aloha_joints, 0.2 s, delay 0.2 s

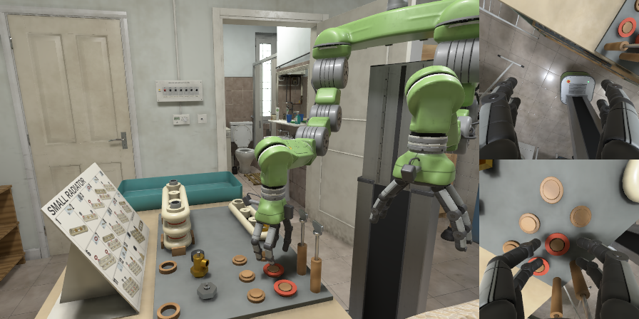R joints -19 15 41 42 138 121 -38, 563 -32 72, -1 -1 -100, -97 -26 1, 55, tips 18 -36 146, 18 35 147, -18 36 147, -18 -36 147. L joints 8 -27 93 51 68 -158 150, 461 254 210, 0 0 -100, 0 -100 0, 126, tips 18 74 147, 18 -74 147, -18 -74 147, -18 74 147. Torso joints 839. Base. Camera 1043 424 458, -62 -75 -21, -77 64 -2
[0.143, -0.468, 1.616, 0.884, 1.193, -2.752, 2.621, 1.00, 0.018, 0.074, 0.147, 0.018, -0.074, 0.147, -0.018, -0.074, 0.147, -0.018, 0.074, 0.147, -0.332, 0.257, 0.724, 0.726, 2.408, 2.119, -0.660, 0.44, 0.018, -0.036, 0.146, 0.018, 0.035, 0.147, -0.018, 0.036, 0.147, -0.018, -0.036, 0.147, 0.839, 0.000, 0.000, 0.000]

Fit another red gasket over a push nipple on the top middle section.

[0.144, -0.468, 1.616, 0.883, 1.195, -2.753, 2.621, 1.00, 0.018, 0.074, 0.147, 0.018, -0.074, 0.147, -0.018, -0.074, 0.147, -0.018, 0.074, 0.147, -0.344, 0.265, 0.707, 0.729, 2.428, 2.095, -0.647, 0.44, 0.018, -0.036, 0.146, 0.018, 0.036, 0.147, -0.018, 0.036, 0.147, -0.018, -0.036, 0.147, 0.839, 0.000, 0.000, 0.000]
